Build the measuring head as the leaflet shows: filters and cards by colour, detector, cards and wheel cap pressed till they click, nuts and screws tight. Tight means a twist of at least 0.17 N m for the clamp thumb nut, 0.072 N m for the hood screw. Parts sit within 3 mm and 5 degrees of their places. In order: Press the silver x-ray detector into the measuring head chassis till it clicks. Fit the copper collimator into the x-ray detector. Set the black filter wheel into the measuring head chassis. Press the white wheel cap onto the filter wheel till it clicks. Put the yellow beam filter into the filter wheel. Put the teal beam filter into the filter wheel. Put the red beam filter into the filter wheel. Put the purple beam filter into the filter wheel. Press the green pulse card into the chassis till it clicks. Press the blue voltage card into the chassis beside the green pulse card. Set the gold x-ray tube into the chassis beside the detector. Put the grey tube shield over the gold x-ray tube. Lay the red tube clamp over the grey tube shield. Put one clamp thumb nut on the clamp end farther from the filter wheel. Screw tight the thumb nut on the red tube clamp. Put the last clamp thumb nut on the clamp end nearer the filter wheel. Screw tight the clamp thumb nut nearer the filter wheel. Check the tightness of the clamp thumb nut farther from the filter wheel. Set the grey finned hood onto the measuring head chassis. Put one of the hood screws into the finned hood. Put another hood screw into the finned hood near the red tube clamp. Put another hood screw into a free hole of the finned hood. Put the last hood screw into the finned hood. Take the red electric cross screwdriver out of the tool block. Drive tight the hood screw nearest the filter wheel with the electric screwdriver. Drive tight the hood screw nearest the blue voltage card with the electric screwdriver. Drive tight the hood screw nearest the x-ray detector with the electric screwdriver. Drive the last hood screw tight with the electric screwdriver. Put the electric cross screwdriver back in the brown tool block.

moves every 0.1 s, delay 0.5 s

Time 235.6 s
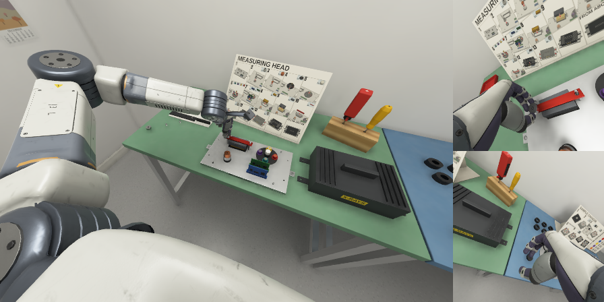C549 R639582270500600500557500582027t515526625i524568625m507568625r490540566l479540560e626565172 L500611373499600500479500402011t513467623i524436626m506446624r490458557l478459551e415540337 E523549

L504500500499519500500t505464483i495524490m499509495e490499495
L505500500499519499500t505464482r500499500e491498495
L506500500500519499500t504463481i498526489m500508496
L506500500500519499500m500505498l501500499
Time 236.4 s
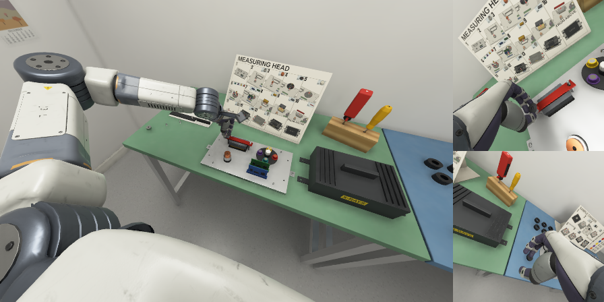C549 R639582270500600500557500582027t515526625i524568625m507568625r490540566l479540560e626565172 L500611373500600501449500414009t516467624i518436626m505451621r490457556l478458552e410540334 E523549

L507500499t498463481i503528488m501497502
hold
Lt498471488i502523491
Lt505493498i497508497m500499500
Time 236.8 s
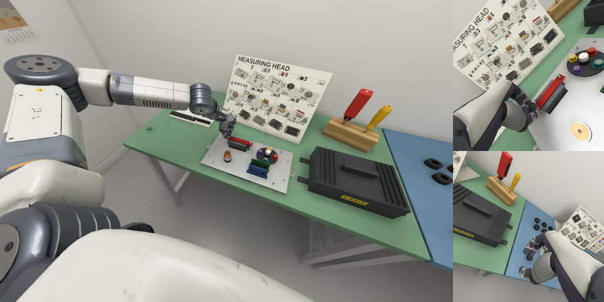C549 R639582270500600500557500582027t515526625i524568625m507568625r490540566l479540560e626565172 L501611373499600501431500428008t519467624i516436625m505453621r490457556l478459551e407541333 E523549

Lt506515505i495495501
L503501492499501500500t507519506i494490502m499503497
Lt508520505i496489501m499501497
Lt506530506i500486500m500486500r500502503l500500503
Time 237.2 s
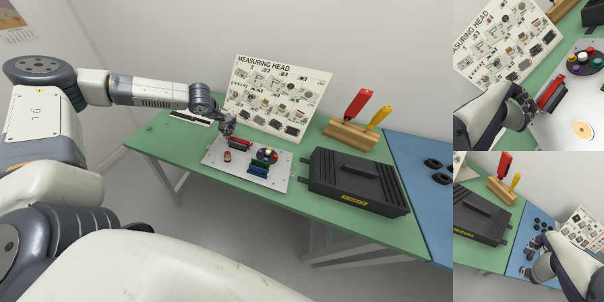C549 R639582270500600500557500582027t515526625i524568625m507568625r490540566l479540560e626565172 L501610374500600501431501428000t509453618i524441625m506449623r490457556l478459551e407541332 E523549

Lt509533506i503492500m501484501r500501503l500501503
Lt513530504i505497500m501485502r500502507l501502506
Lt509512501i503501500m501492501r500501505l500501504
Lt501496501i503501500r500500504l500500503
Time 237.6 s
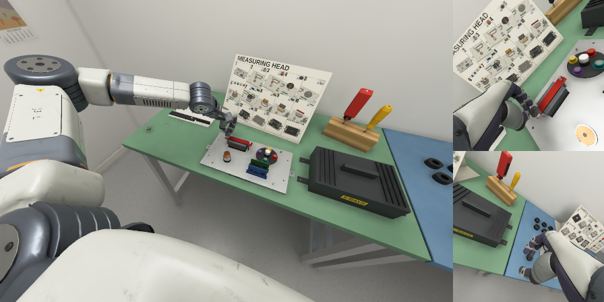C549 R639582270500600500557500582027t515526625i524568625m507568625r490540566l479540560e626565172 L502610374500600502430501429005t506460619i517433626m505445623r490457556l478459551e407541332 E523549

Lt497490501r500500502l500500502
Lt496491500r500500502
hold
Ll500500501
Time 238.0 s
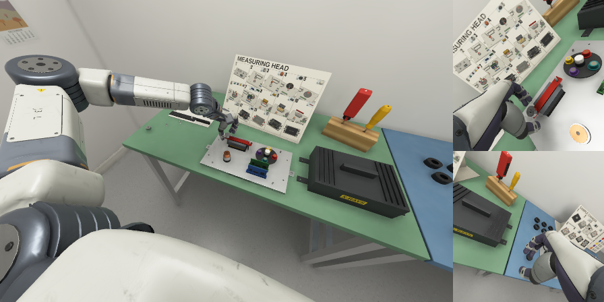C549 R639582270500600500557500582027t515526625i524568625m507568625r490540566l479540560e626565172 L502611373500600501430500429048t519490624i522427626m506428625r490459563l478460557e407541333 E523549

hold
hold
L499491500l501501501
L495483501t500498500i500502500
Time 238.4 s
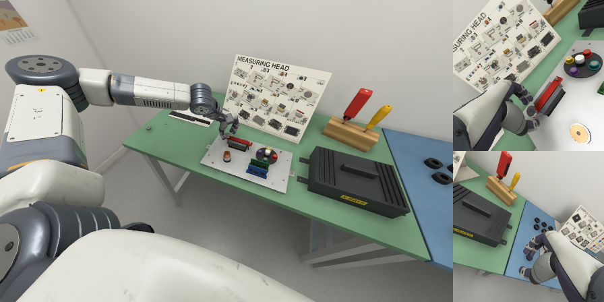C549 R639582270500600500557500582027t515526625i524568625m507568625r490540566l479540560e626565172 L502611373500600500430500429037t515480625i524427626m506427625r490459565l478460559e407541333 E523549

L482483505t500499500i500501500r500501501e485494489
L467488509e476498483
L456496512
L449503514
L447506515
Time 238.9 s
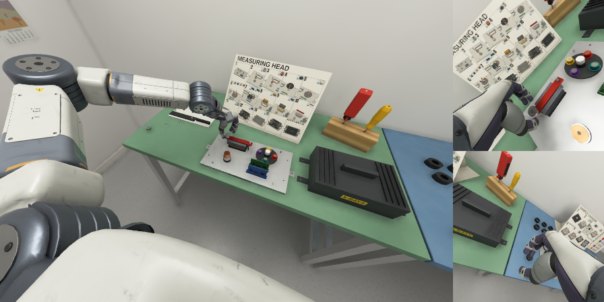C549 R639582270500600500557500582027t515526625i524568625m507568625r490540566l479540559e626565172 L501607373500600501430500429037t515479625i524427626m506427625r490459566l479461560e406540332 E523549

L448505515
L448505514
L447506514
L447506515500501500500
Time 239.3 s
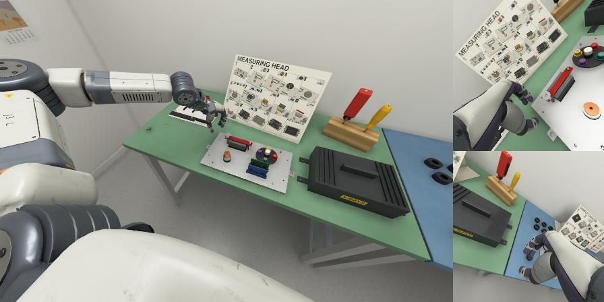C549 R639582270500600500557500582027t515526625i524568625m507568625r490540566l479540560e626565172 L483605378500600501430500429036t515479625i524428626m506427625r490460566l479461560e394542323 E523549

L448506515
L448506515
L448505514
L448505514
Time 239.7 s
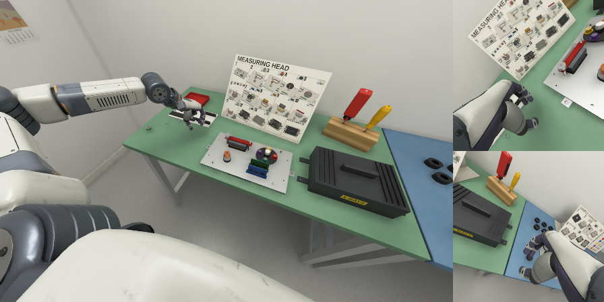C549 R639582270500600500557500582027t515526625i524568625m507568625r490540566l479540560e626565172 L461607384500600500430501429036t515479625i524428626m506427625r490460566l479461560e383549312 E523549

L448505514500500501500
L448506514
L449506515
L451505514
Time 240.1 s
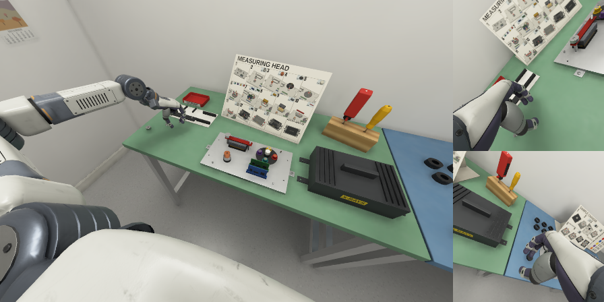C549 R639582270500600500557500582027t515526625i524568625m507568625r490540566l479540560e626565172 L435610391501600501429501429036t515479625i524428626m506427625r490460566l479461560e377552305 E523549

L457506512e504497507
Re500497499 L471510508e504496507
L485513504
L494509502
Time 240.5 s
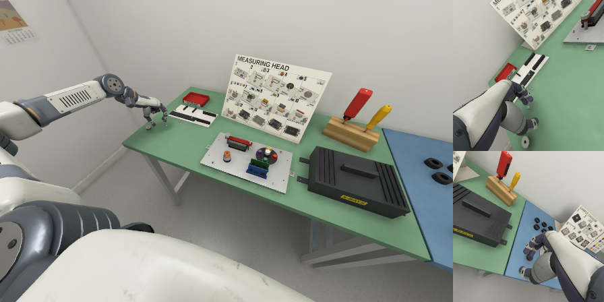C549 R639582270500600500557500582027t515526625i524568625m507568625r490540566l479540560e626565172 L416612396500600500429501429036t515479625i524428626m506427625r490460566l479461560e376554303 E523549

hold
hold
hold
L500506500499501500500
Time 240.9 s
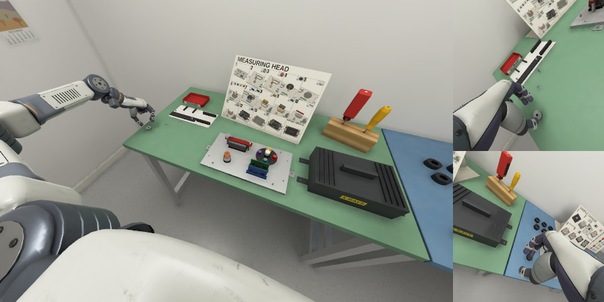C549 R639583270500600500557500582027t515526625i524568625m507568625r490540566l479540560e626564172 L402617400500600501429501429036t515479625i524428626m506427625r490460566l479461560e378553305 E523549

L500512500
L500515500
L500514500
L500511500
L500507500
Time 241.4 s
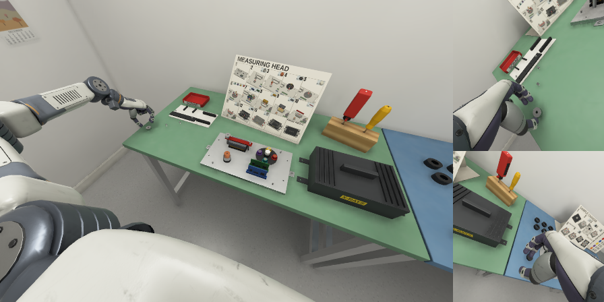C549 R639582270500600500557500582027t515526625i524568625m507568625r490540566l479540560e626564172 L402618400500600501429500429036t515479625i524428626m506427625r490460566l479461560e378553306 E523549

L501504500
hold
L500500500
Lt500495500i500506500m500504501
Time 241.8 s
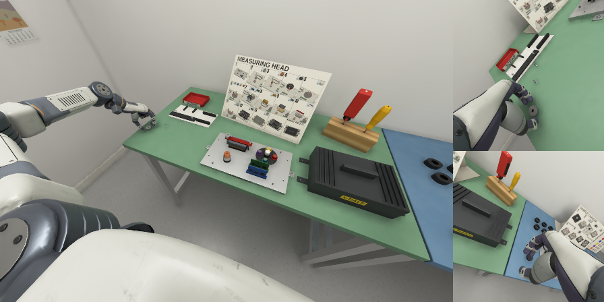C549 R639582270500600500557500582027t515526625i524568625m507568625r490540566l479540560e626564172 L402624400500600500429500430036t515479625i524428626m506427625r490460566l479461560e379554307 E523549

hold
Lt500495500i500506500m500505500
Lt500495500i500506500m500506500
Lt500495500i500506500m500506500
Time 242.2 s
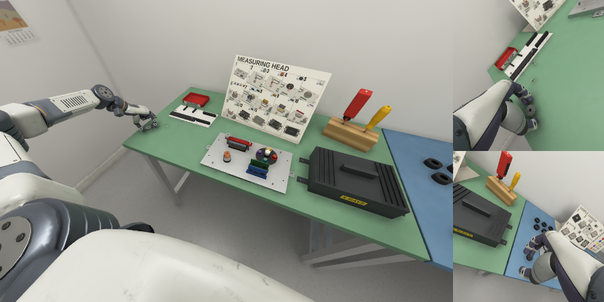C549 R639582270500600500557500582027t515526625i524568625m507568625r490540566l479540560e626564172 L402625400500600500429500430036t515479625i524428626m506427625r490460566l479461560e379554307 E523549

Lt500495500i500506500m500506500
Lt500500499i500502500m500506500
Lt500497499i500503499m500502499
Lt501490498i499505498m500503498r500499498l500499498
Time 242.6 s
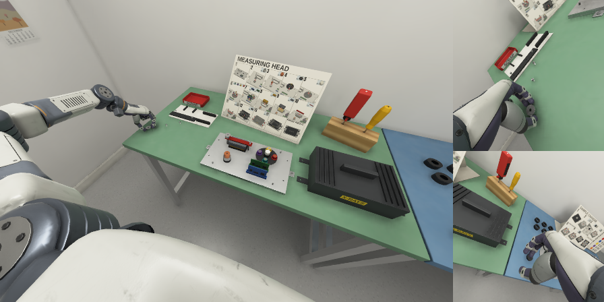C549 R639582270500600500557500582027t515526625i524568625m507568625r490540566l479540560e626564172 L402625400500600500429500430021t515472625i524437626m506434626r490460566l479461560e379554307 E523549

Lt501487497i499506498m500503498r500500497l500500497
L500499500m500504498r500500497l501500497
L500496500r500500497l501500497
L500492500m500505498r500500497
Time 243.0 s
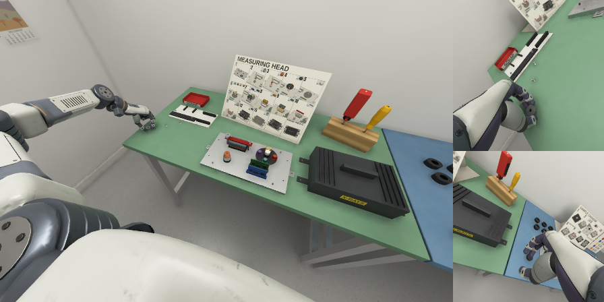C549 R639582270500600500557500582027t515526625i524568625m507568625r490540566l479540560e626564172 L402625400500600500429500430018t515472625i524439626m506438626r490460566l479461560e379554307 E523549

L500487500r500500497l500500498
L500484500r500500497l500500498
L500483500
L500485500r500499497l500499498
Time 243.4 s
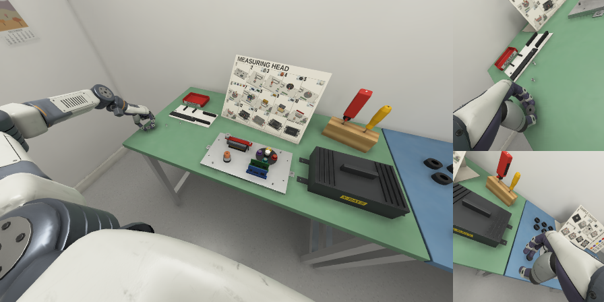C549 R639582270500600500557500582027t515526625i524568625m507568625r490540566l479540560e626564172 L402624400500600500429500430017t515470624i524439626m506438625r490460563l479461556e379554307 E523549

L500491500
hold
Lr499499499l500499499
hold
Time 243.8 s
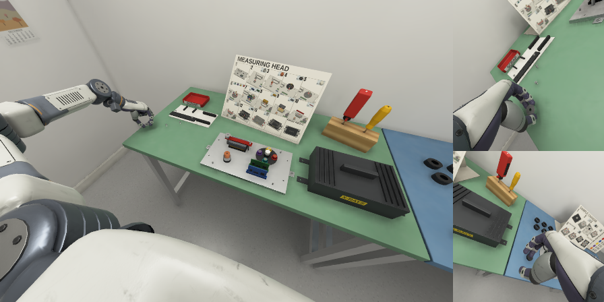C549 R639582270500600500557500582027t515526625i524568625m507568625r490540566l479540560e626564172 L402618400500600500429500430017t515470624i524439626m506438625r490460559l479461554e378553306 E523549

L501500499
L508499497r500499499l500499499
L518497495
L530495491
L539494488
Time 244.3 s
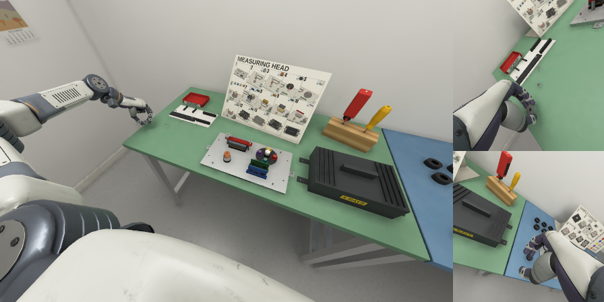C549 R639582270500600500557500582027t515526625i524568625m507568625r490540566l479540560e626564172 L402616400500600500429500430017t515470624i524439626m506438625r490459557l478459552e378553305 E523549

L545493486
L549493485t501488497i499507498r500499500
L551493485t501487497i498508498m500506498
L552493484t501485496i498508497
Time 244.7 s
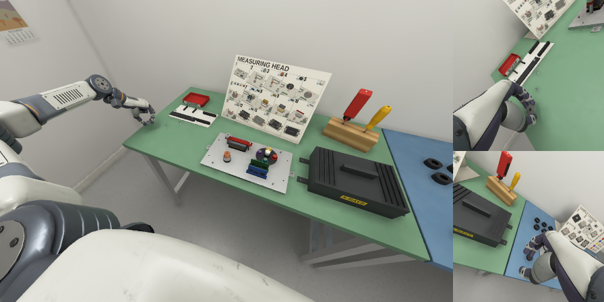C549 R639582270500600500557500582027t515526625i524568625m507568625r490540566l479540560e626564172 L409615398500600500429500430017t515470624i524439626m506438625r490458556l478458551e377554304 E523549

Re501500500 L552493484e506493509
L551493484
L551492485m499507497
L551494484t502490497i499506498m500505498r500500499
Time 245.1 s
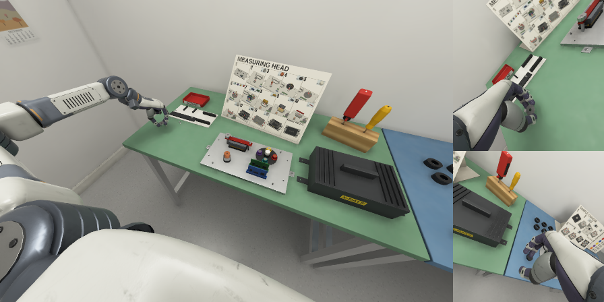C549 R639582270500600500557500582027t515526625i524568625m507568625r490540566l479540560e626564172 L430612391500600500429500430016t515470624i524439626m506438625r490457556l478458551e377553303 E523549

L552493484500500499500t502488497i499507498
L551493484t502490497i499506498e518486521
Re500504501 L551493484e522483523
L551492484t501489497
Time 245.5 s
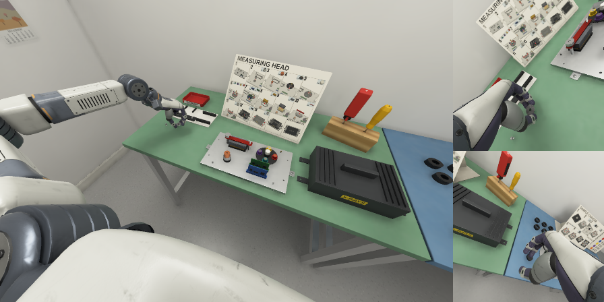C549 R639582270500600500557500582027t515526625i524568625m507568625r490540566l479540560e626564172 L455608384500600500429499430016t515470625i524439625m506438625r490457556l478458551e380550308 E523549

L552493484
L551493484
L551493484e536486525
L551493484e541484524
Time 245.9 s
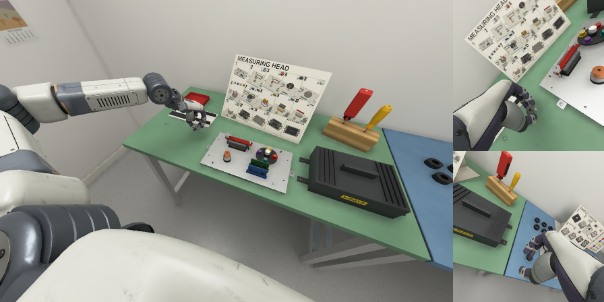C549 R639582270500600500557500582027t515526625i524568625m507568625r490540566l479540560e626565172 L474606378500600500429500430017t516470624i524439625m507438625r490457556l478458551e388544318 E523549

L552493485e542485522
L551494485e543488520
L547498485e542492517
L539504487e537495513
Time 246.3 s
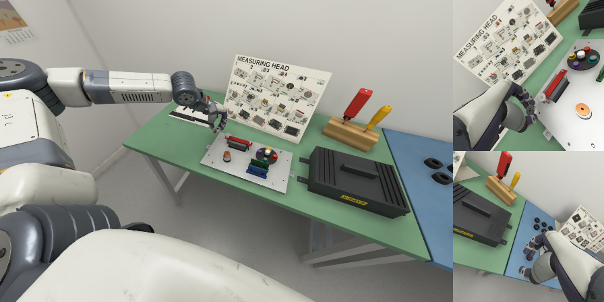C549 R639582270500600500557500582027t515526625i524568625m507568625r490540566l479540560e626565172 L499602370500600500429500430017t516470624i524439625m507438625r490457556l478458551e402538329 E523549

L523512493e524503509
L510516497
L501512499
L499504500
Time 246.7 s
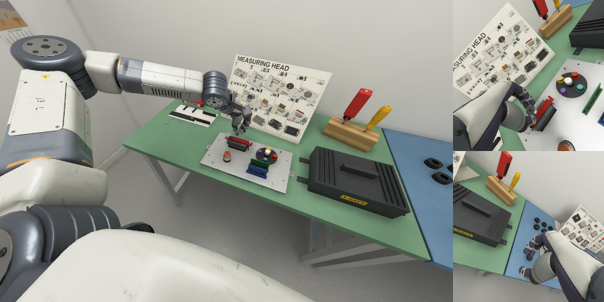C549 R639582270500600500557500582027t515526625i524568625m507568625r490540566l479540560e626565172 L520601364500600500429500430017t516470624i524439625m507438625r490457556l478458551e420533337 E523549

L499500500501500500500
hold
L500500500
hold
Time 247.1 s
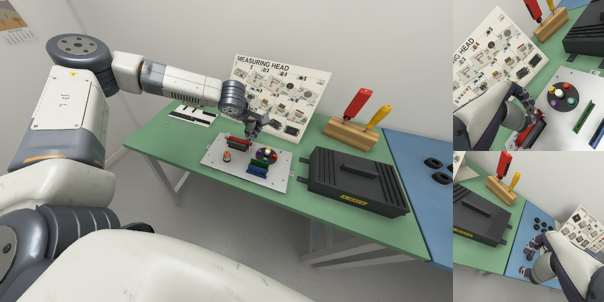C549 R639582270500600500557500582027t515526625i524568625m507568625r490540566l479540560e626565172 L525606362500600500429500430017t516470624i524439625m507438625r490457556l478458551e427535340 E523549

L500503501
L500506501
L500507501499499500500
L500505501
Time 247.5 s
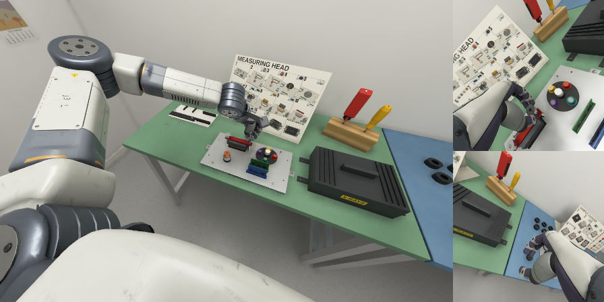C549 R639582270500600500557500582027t515526625i524568625m507568625r490540566l479540560e626565172 L524606363500600500429500430017t516470624i524439625m507438625r490457556l478458551e427535340 E523549

L500503501500500500500
L500503500
L500503500
hold
hold
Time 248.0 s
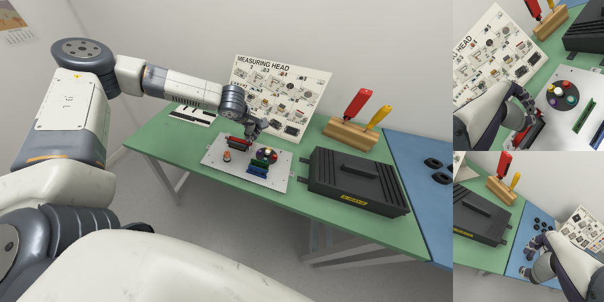C549 R639582270500600500557500582027t515526625i524568625m507568625r490540566l479540560e626565172 L524608363500600500429500429017t516470624i524439625m507438625r490457556l478458551e427536341 E523549

hold
L500502500t501487497m499505498
L500505500500497500500i499507498
L500504500500480500500t501487496
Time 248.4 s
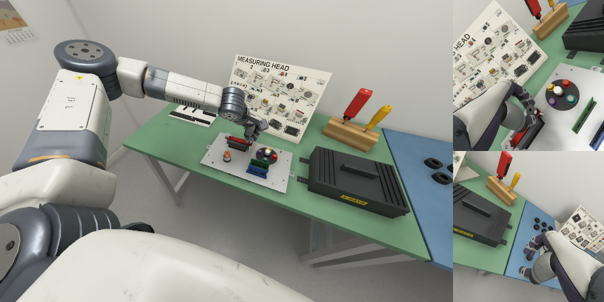C549 R639582270500600500557500582027t515526625i524568625m507568625r490540566l479540560e626565172 L524609363500600500429500429017t516470624i524439625m507438625r490457556l478458551e427537341 E523549

L500502501500463500500m500505498e525499506
L500501501501454500500t501485496i498508498m500506498
L500501501501453500500t504483495i497509497e540497506
L500501501500452500500t507481494m500507497
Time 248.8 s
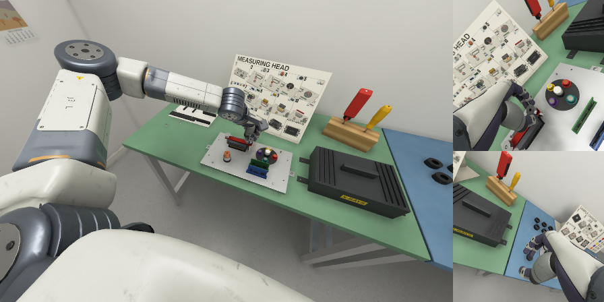C549 R639582270500600500557500582027t515526625i524568625m507568625r490540566l479540560e626565173 L524610363500600500430500429016t516470625i524439625m506438625r490457556l478458551e427537341 E523549

L500500501500452501500e546500502
L500500500500452501500t512482495i498509497
L499500501500452501500t512482495
L499501500499452500500e536507498
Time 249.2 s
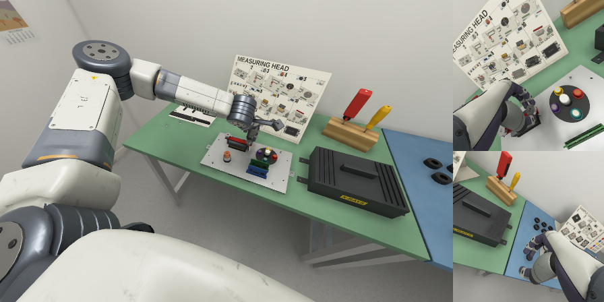C549 R639582270500600500557500582027t515526625i524568625m507568625r490540566l479540560e626565173 L524611363501600500484500401015t510470624i524440625m506438625r490457556l478458551e440537344 E523549

L501501500499452500500e540490492
L502501501500452500500t514482495i497510497m500503499e537490491
L503500501500459500500t516483495i497512496m500501500
L502500504500495500500t516486496
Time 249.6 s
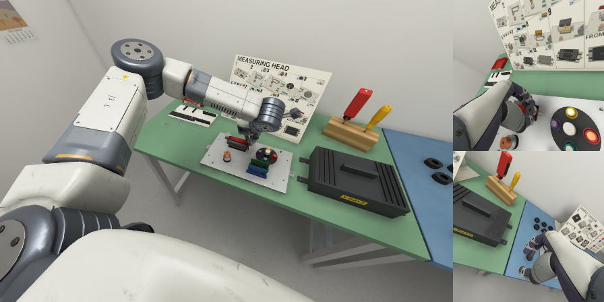C549 R639582270500600500557500582027t515526625i524568625m507568625r490540566l479540560e625565173 L524610363500600500544500410014t510469624i524440625m506440625r490457556l478458551e457539344 E523549

L502500505500533500500t509491497i498509497m500502499e485488501
L502500505500552499500t509493498i498508497m500501499e473480501
L503500505500556499500t508492499i499507498m500499500e463488503
L504500504500557500500t508491498
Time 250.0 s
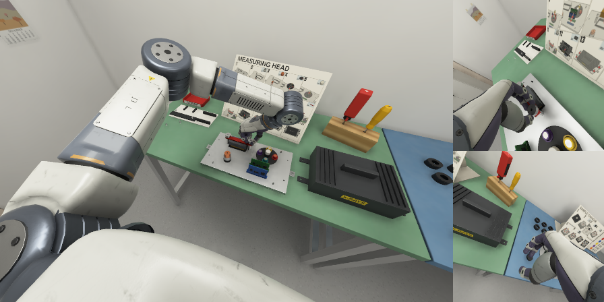C549 R639582270500600500557500582027t515526625i524568625m507568625r490540566l479540560e626565173 L523610362500600500591500460009t507466623i524439626m506443623r490457556l478458551e471538342 E523549

L504500503500557500500t508488497i499508498m500501500
L504500501499558499500t508488497e450497499
L504500500499557499500e449500497
L504500499500557499500t508489498e453501494
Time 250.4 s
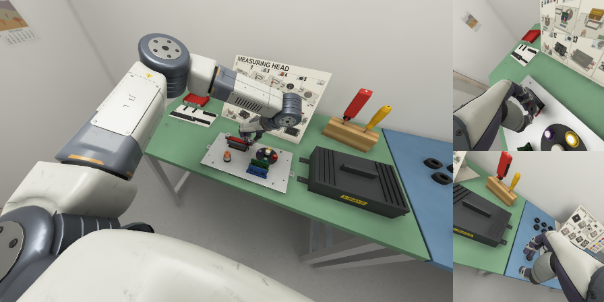C549 R639582270500600500557500582027t515526625i524568625m507568625r490540566l479540560e626565173 L523611363499600500564501424010t508467623i524439626m506443623r490457556l478458551e461533343 E523549

L504500498500555499500t507491498i499507498m500501500e460502493
L504500497500547499500m500499500e471502494
L503501497500539499500t507492498i499507498
L502500496499535499500t507493499
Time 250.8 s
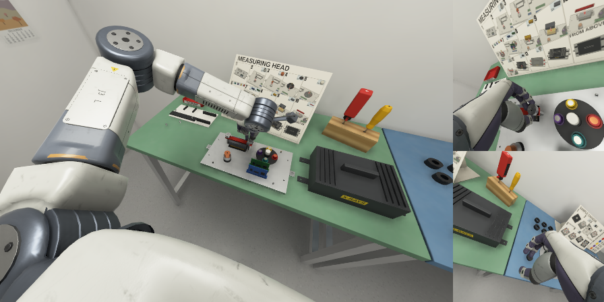C549 R639582270500600500557500582027t515526625i524568625m507568625r490540566l479540560e626565172 L524611363499600500487500401011t508467623i524439626m506443624r490457556l478458551e441532343 E523549

L502500496499533499500m500501500
L502501497500531499500t507491498e492519502
L502500496500531499500e493534505
L501500496500531500500t506492498e494541505
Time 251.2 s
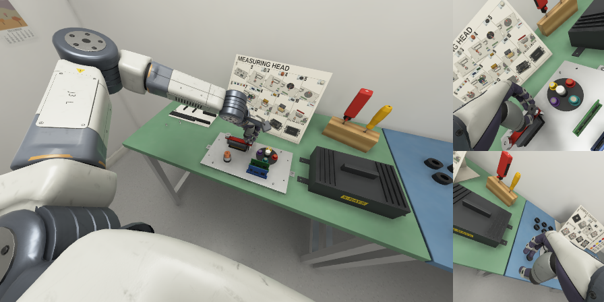C549 R639582270500600500557500582027t515526625i524568625m507568625r490540566l479540560e626565172 L524611364499600500421500439012t508467623i524438626m506442624r490457556l478458551e428532340 E523549

L501501496500536500500t506493499i499507498e502548506
L500500496499543500500e513548506
L499501496499548500500t506494499m500499500
L499501496499552500500i499507498
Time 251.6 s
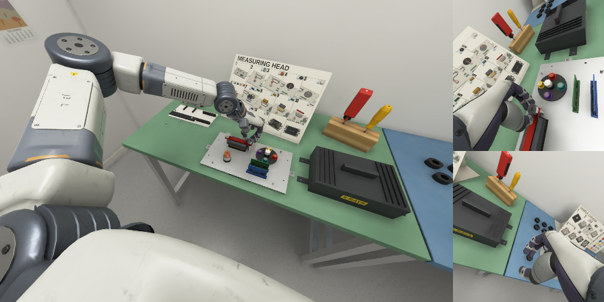C549 R639582270500600500557500582027t515526625i524568625m507568625r490540566l479540560e626565172 L524610364499600501403500475012t508467623i524438626m506442624r490457556l478458551e424540340 E523549

L499501496499556500500t505495499r500500501
L498501497499557500500e555504506
L497501498499557500500t503497499i499504499e557493503
L498501498500557500500t500499500i500501500r500500499
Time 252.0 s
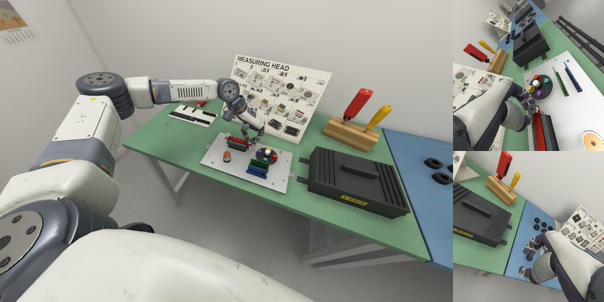C549 R639581269499600500557500582027t515526625i524568625m507568625r490540566l479540560e626565172 L525610363500600501408499539012t508467624i524437626m506442624r490457556l478458551e430557343 E523549

L498500499500540501500t500501500i500498500m500499500
L498500500500497501500t500503500i500496500m500496500e497500500
L498500501500461500500t502506500i500490499m500492500r500501501l500501501e461499502
L498500501500446500500t505509500m500490500r500503503
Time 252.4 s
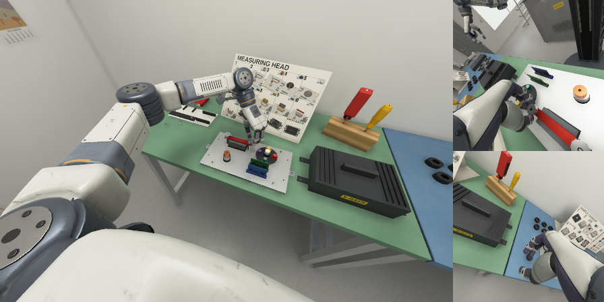C549 R639582270500600500557500582027t515526625i524568625m507568625r490540566l479540560e626565172 L525611363501600500466500594014t508468624i524438626m506441624r490457556l478458551e451559346 E523549

L500499501500442500500t507507500i499496499m500493501r500502506l501502505
L502499500500442499500t505502501r500501504l501501504e442495493
L501499500500445498500r500500503
Re500501500 L500498500500451498500i500501500r500499504l500501504e461482491
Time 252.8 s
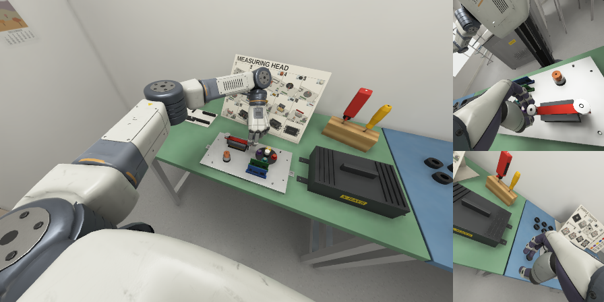C549 R639582270499600500557500582027t515526625i524568625m507568625r490540566l479540560e625565172 L524611363500600500473500596022t508472624i524433626m506436624r490458556l478458551e453558346 E523549

L500498500501456498500r500500504l500501504
L501498500501460499500e481474493
L501499499500463499500r500500502
L501499499500465499500
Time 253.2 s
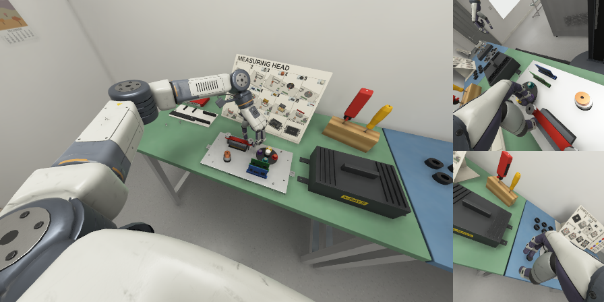C549 R639582270500600500557500582027t515526625i524568625m507568625r490540566l479540560e626565172 L524611363498600500415499553034t514478624i523429625m506429625r490460561l479460555e431556344 E523549

L500499499500466499500e499495499
L500499500500464499500
L500500501500462499500
L501499500500459500500
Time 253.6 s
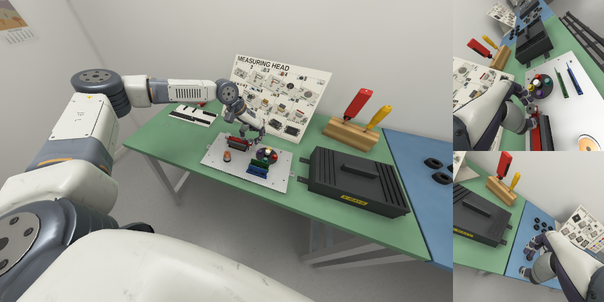C549 R639582270500600500557500582027t515526625i524568625m507568625r490540566l479540560e626565173 L524610363499600500401499486032t515477625i524430625m506429625r490460565l478461559e423546341 E523549

L501499500500452500500
L501499500501447500500e540498509
L501500500501445500500
L501500501500444501500e551501507
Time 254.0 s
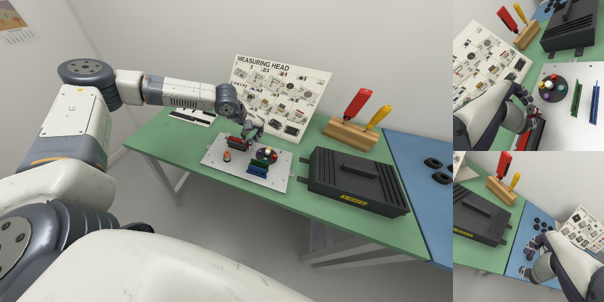C549 R639582270500600500557500582027t515526625i524568625m507568625r490540566l479540560e626565173 L524611363500600500422500438032t515477625i524430625m506429625r490460566l478461559e424545341 E523549

L501501500499444501500
L500500499500443501500e553499500
L500501499499444501500e551484495
L500500499499444501500t500493499i500509500m500509500e551473490
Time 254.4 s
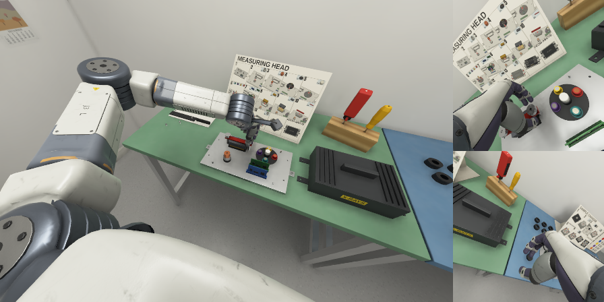C549 R639582270500600500557500582027t515526625i524568625m507568625r490540566l479540560e626565173 L524610363501600500485500401032t515477625i524430625m506429625r490460566l478461559e438544345 E523549

L500499499499444501500i500511500m500511500e544481489
L500498500500453501500t500494500i500505500m500505500e532495492
L500499500500473501500t500496500i500502500m500504500
L500500500499492500500t501496499i499503499m500502499
